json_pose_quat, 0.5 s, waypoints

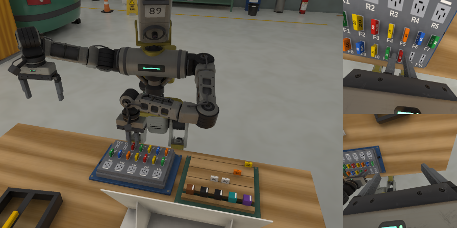R 400 -330 315, 0 0 -100, 0 -100 0, 110. L 324 -44 75, 1 0 -100, -11 -99 0, 21. Base. Camera 1177 208 790, -83 -9 -55, -12 99 1
{"right": {"position": [0.400, -0.330, 0.315], "rotation": [0.001, -1.000, 0.000, 0.000], "gripper": 0.110}, "left": {"position": [0.324, -0.044, 0.075], "rotation": [0.001, 0.998, -0.055, 0.003], "gripper": 0.021}, "base": [0.000, 0.000, 0.000]}

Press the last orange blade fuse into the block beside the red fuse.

{"left": {"position": [0.332, 0.005, 0.100], "rotation": [0.001, 0.999, 0.035, 0.003], "gripper": 0.037}}
